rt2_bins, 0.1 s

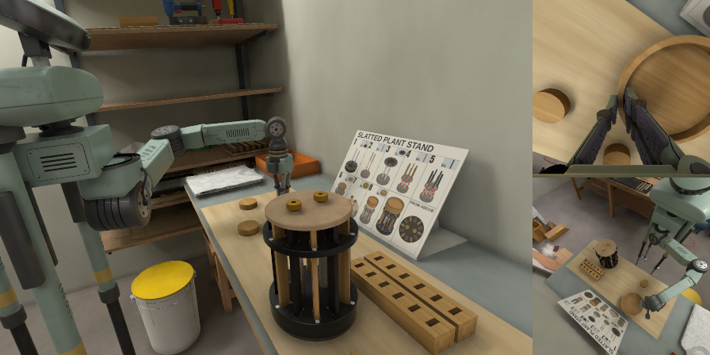R 693 249 871, 0 0 -100, 58 -82 0, 10. Base. Camera 394 -708 1272, 24 92 -31, 96 -28 -9

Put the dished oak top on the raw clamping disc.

0 127 125 137 129 129 128 254 128 128 128
